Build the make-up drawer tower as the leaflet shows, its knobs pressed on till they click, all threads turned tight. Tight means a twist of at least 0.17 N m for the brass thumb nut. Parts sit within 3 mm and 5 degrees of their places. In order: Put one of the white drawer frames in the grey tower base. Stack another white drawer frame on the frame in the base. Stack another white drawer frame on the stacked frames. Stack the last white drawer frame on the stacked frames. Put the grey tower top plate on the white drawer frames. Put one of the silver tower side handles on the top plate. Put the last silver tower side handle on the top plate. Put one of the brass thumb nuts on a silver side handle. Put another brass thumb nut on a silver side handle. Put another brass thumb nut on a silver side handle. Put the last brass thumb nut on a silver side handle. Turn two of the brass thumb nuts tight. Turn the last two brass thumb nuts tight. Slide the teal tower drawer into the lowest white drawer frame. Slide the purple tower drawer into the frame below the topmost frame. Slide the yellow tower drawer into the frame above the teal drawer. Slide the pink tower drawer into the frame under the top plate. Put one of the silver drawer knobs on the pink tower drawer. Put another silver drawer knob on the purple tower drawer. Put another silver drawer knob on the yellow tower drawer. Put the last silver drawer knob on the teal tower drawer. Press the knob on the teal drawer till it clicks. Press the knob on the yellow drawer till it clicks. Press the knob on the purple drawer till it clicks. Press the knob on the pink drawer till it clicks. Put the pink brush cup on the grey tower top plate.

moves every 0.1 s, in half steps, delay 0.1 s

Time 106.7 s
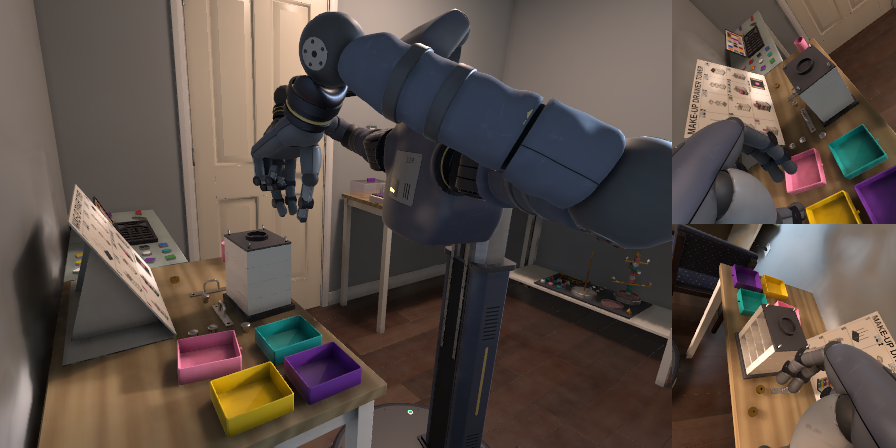C516 R463531526501600500494500400060t515509624i524584625m507584625r490541566l479540559e516513598 L487531379500600500560500420026t515474624i524433625m506433625r490460566l479461560e564514328

R500462500e502460501 L500462500e503462500
R500462500e502460501 L500462500e503462500
R500460500e500460500 L500460500e500460500
R500460500e502460501 L500462500e500460500
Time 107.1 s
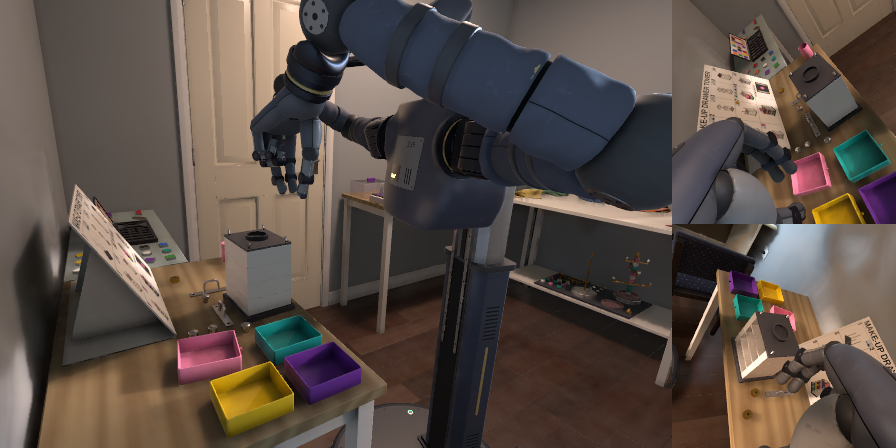C516 R463522526501600500494500400060t515509624i524584625m507584625r490541566l479540559e516505598 L487522379500600500560500420026t515474624i524433625m506433625r490460566l479461560e564506328

R500460500e500460500 L500458500e500460500
R500460500e502460501 L500460500e500460500
R500464500e504458501 L500464500e503460500
R500476500e509460502 L500476500e506466499
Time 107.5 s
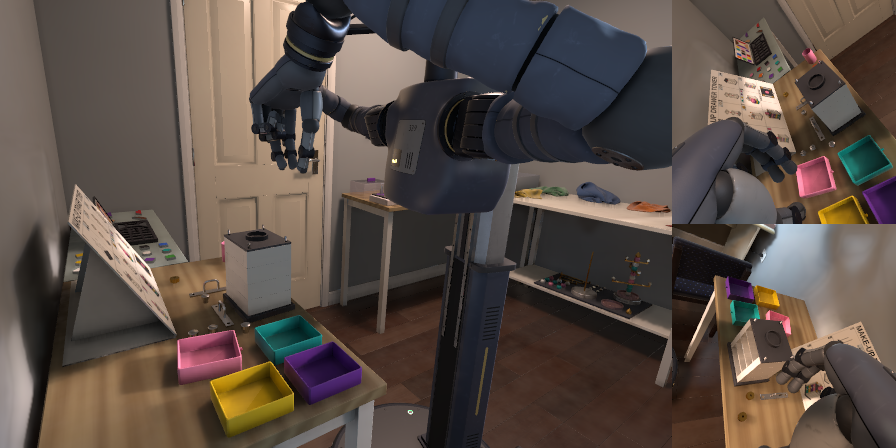C516 R463514526501600500494500400060t515509624i524584625m507584625r490541566l479540559e516496598 L486514379500600500560500420026t515474624i524433625m506433625r490460566l479461560e564497328

hold
hold
hold
R500498500
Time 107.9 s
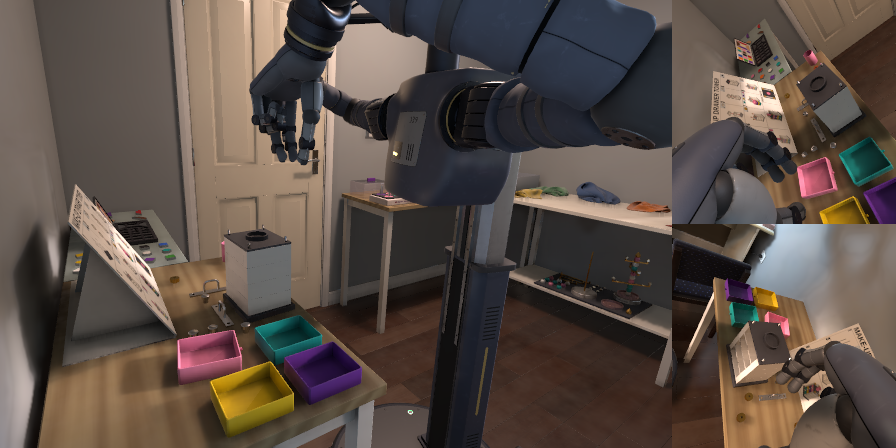C516 R463512526501600500494500400060t515509624i524584625m507584625r490541566l479540559e517491598 L487512379500600500560500420026t515474624i524433625m506433625r490460566l479461560e565493328

hold
B499500502
B495500513
B489500530
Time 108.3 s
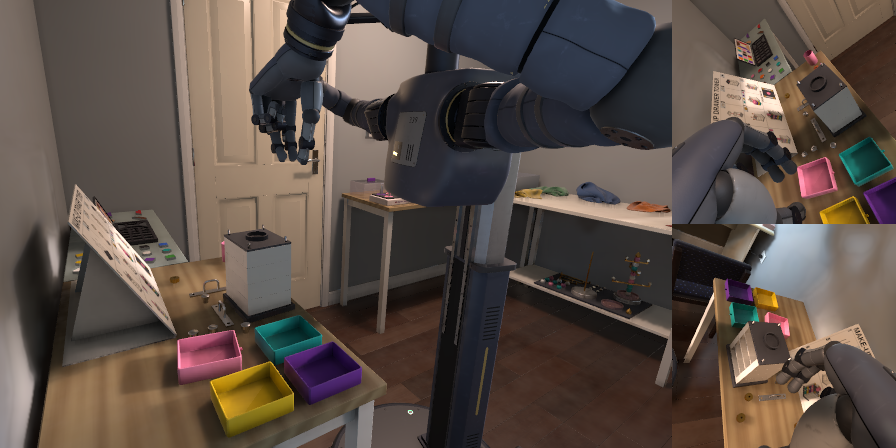C516 R463512526501600500494500400060t515509624i524584625m507584625r490541566l479540559e517491598 L487512379500600500560500420026t515474624i524433625m506433625r490460566l479461560e565493328

R502498497 L505498497 B484499545
R505496497500498503500 B483499547
L507498498 B487499537
R500500500500500500500 B493500517
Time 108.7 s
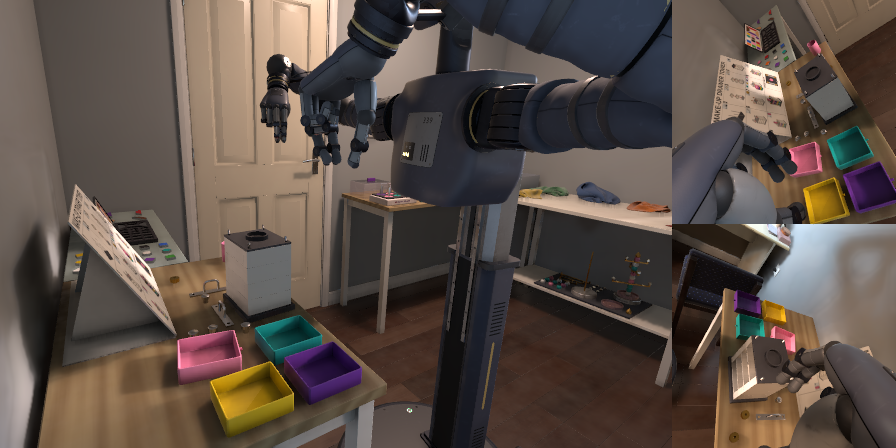C516 R464511514500600500507500400060t515509624i524584625m507584625r490541566l479540559e508491593 L505512371500600500570500428026t515474624i524433625m506433625r490460566l479461560e586493330

R493504505 L491502505
hold
R496502502
hold
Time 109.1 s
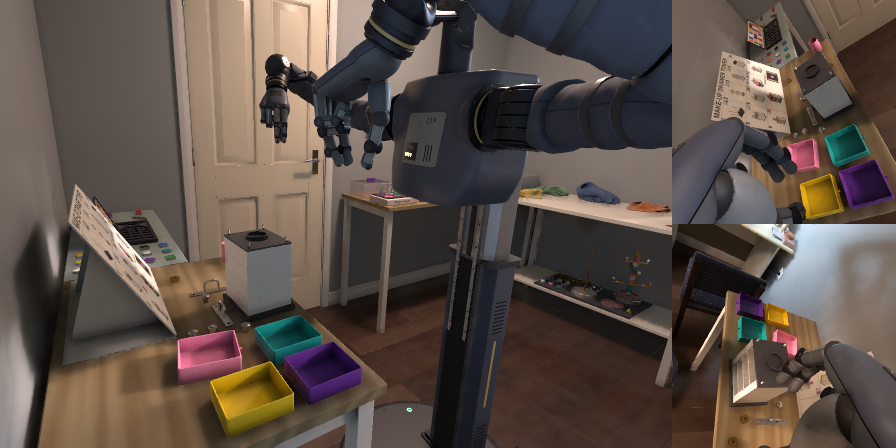C516 R463512514500600500508500400060t515509624i524584625m507584625r490541566l479540559e507491592 L507512372500600500571500429026t515474624i524433625m506433625r490460566l479461560e592493331

hold
R497506498500498500500
R483520496t500505500i500496500m500496500
R467538494500494500500t500513500i500488500m500488500
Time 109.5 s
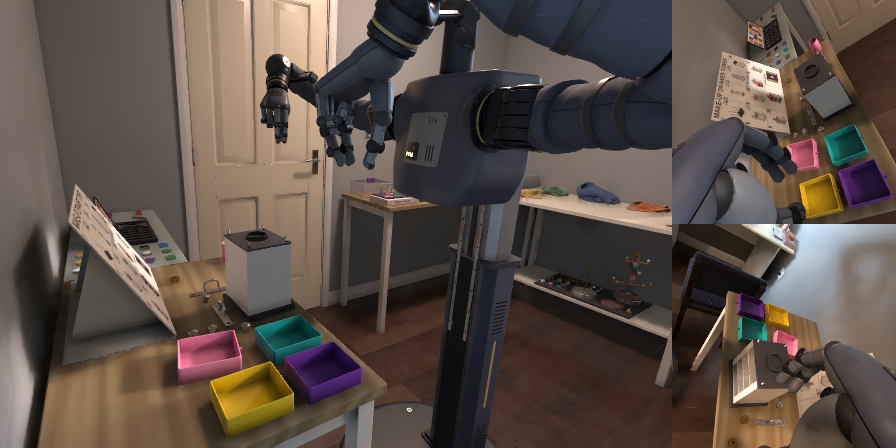C516 R463513513500600500509500400060t515509624i524584625m507584625r490541566l479540559e506491592 L508512371500600500571500429026t515474624i524433625m506433625r490460566l479461560e592493331

R456550491500492500500i500488500m500488500
R444564486500488500500t500511500i500488500m500487500
R437574483500486500500t500510500i500489500m500489500
R433580482500486500500t500509500i500495500m500494500
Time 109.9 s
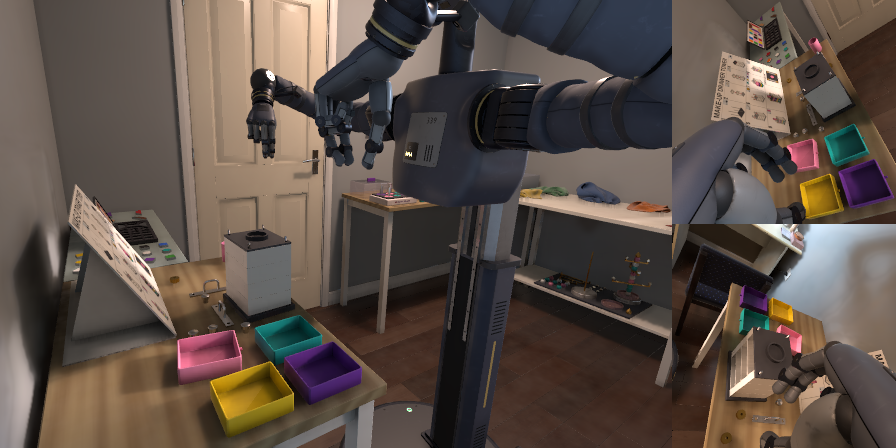C516 R453524511501600500516500401032t515522624i524570625m507570626r490541566l479540559e500494589 L507512371500600500571500429026t515474624i524433625m506433625r490460566l479461560e592493331

R433582482500486503500t500503500i500495500m500496500
R437580480500486503500t500503500
R443580475502488501500t500503499i499497499m500496499
R449580467500488500500t500502500i500499500m500499500
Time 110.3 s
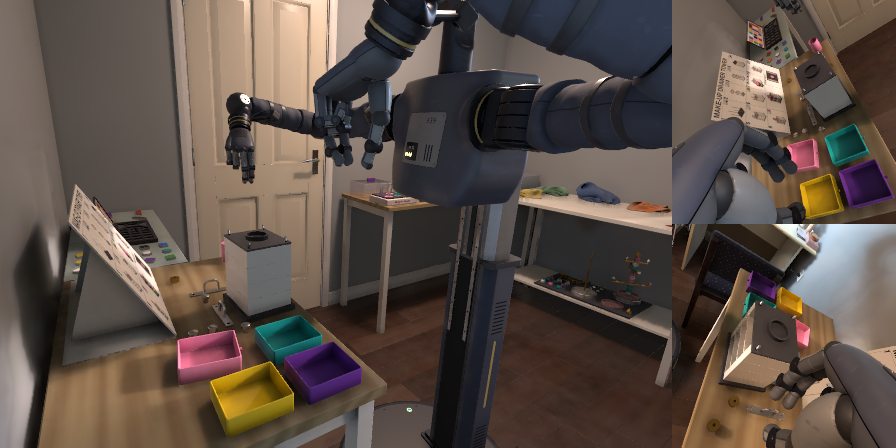C516 R439542507501600500526500404020t515529624i524564625m507564626r490541566l479540559e488503582 L507512371500600500571500429026t515474624i524433625m506433625r490460566l479461560e592493331

R457580461499486502500t500504499i500497500m500498499
R465580451500486503500t500499500i500501500m500501500
R474578443500486503500t500499500i500501500e461540446
R482578437502486501500i500501500e464538443
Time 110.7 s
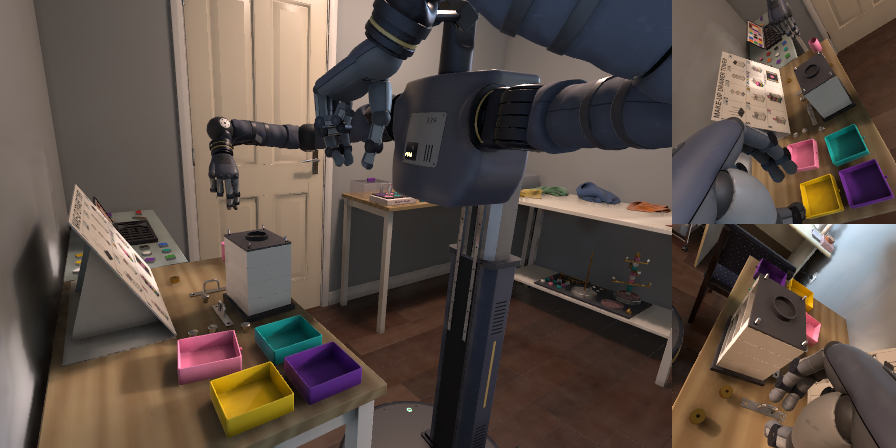C516 R430559497500600500536500407016t515531624i524563625m507562625r490541566l479540559e478514571 L507512371500600500571500429026t515474624i524433625m506433625r490460566l479461560e592493331

R484578433499486502500e468538441
R485580432499486502500
R487578433500488500500
R489570440502488501500
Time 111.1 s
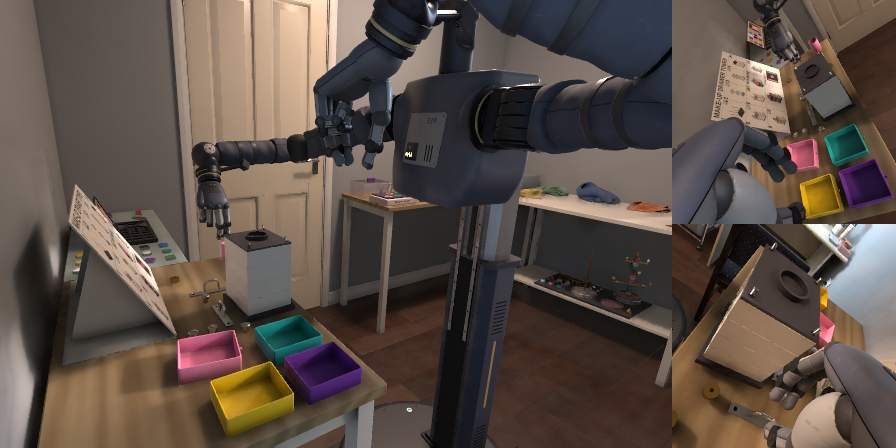C516 R426576483500600500545500411018t515530624i524563625m507563625r490541566l479540559e471522558 L507512371500600500571500429026t515474624i524433625m506433625r490460566l479461560e592493331

R490560451500490503500
R493540467499492502500
R496524479
R497510490
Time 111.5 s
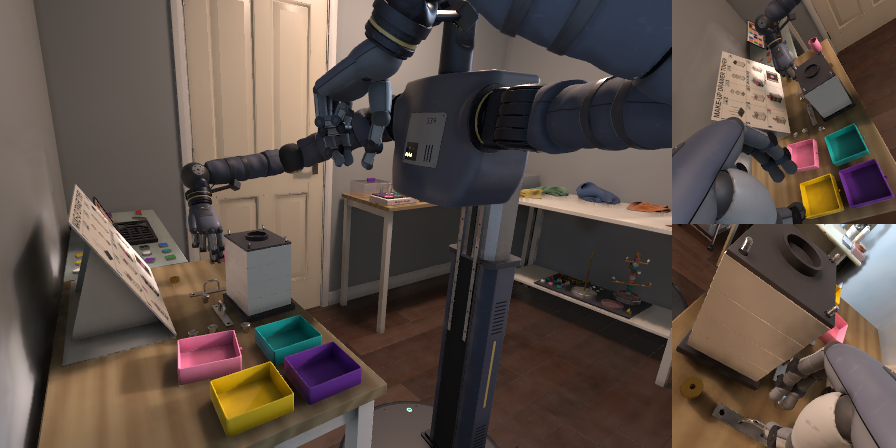C516 R425587474500600500551500414018t515530624i524563625m507563625r490541566l479540559e467529545 L507512371500600500571500429026t515474624i524433625m506433625r490460566l479461560e592493331

hold
hold
hold
hold
R498512499
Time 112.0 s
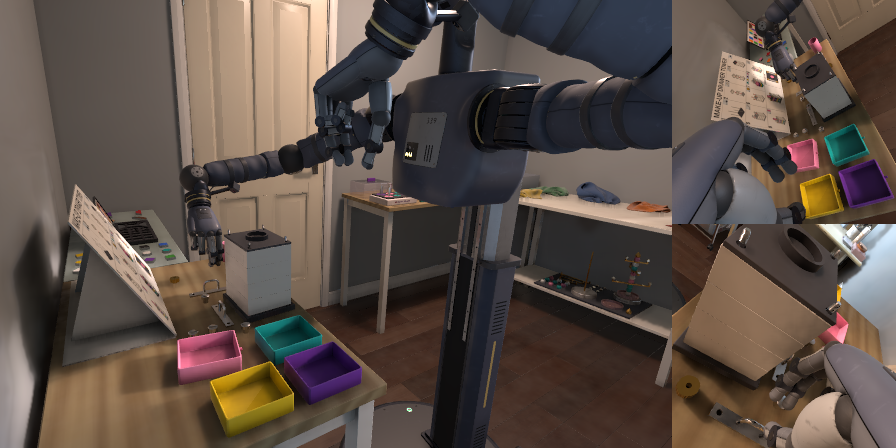C516 R424588473500600500551500414018t515530624i524563625m507563625r490541566l479540559e467530544 L507512371500600500571500429026t515474624i524433625m506433625r490460566l479461560e592493331

R498526499
R496542499
R493548499
R496544499
